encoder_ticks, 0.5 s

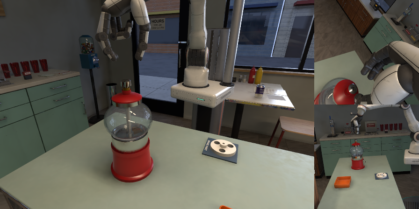R joints -20 17 79 -59 82 50, 694 109 403, 1 1 -100, 71 -70 0, 49, tips 22 31 177, 34 102 178, 9 102 178, -14 57 94, -30 55 84. Torso joints 589. Base. Camera 1019 505 450, -70 -61 -38, -65 76 -1
1825,2237,2950,1379,2982,2612,49,22,31,177,34,102,178,9,102,178,-14,57,94,-30,55,84,589,0,0,2048

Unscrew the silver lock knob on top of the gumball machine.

1802,2356,2803,1245,3250,2722,46,21,32,177,34,100,178,9,100,178,-14,57,94,-30,56,84,589,0,0,2048
